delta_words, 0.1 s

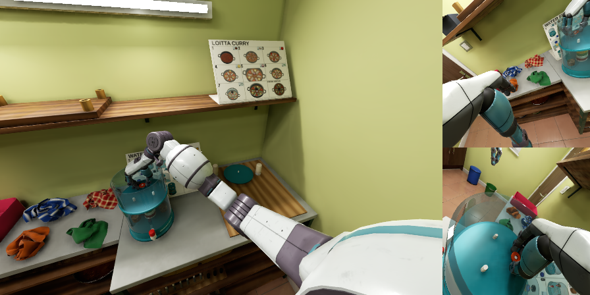R -374 541 564, -6 99 9, -97 -3 -23, 22, tips 21 36 154, 34 78 155, 9 79 155. L -588 475 132, 0 100 0, 55 0 -84, 119, tips 21 13 152, 30 -130 154, 6 -130 154. Base. Head -33 31. Camera 761, 0 52 86, 100 0 0

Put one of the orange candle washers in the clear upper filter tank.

R down 2 away 1 tipaway 0 open 1t500499500i500500500m500500500 L right 0 B500500500
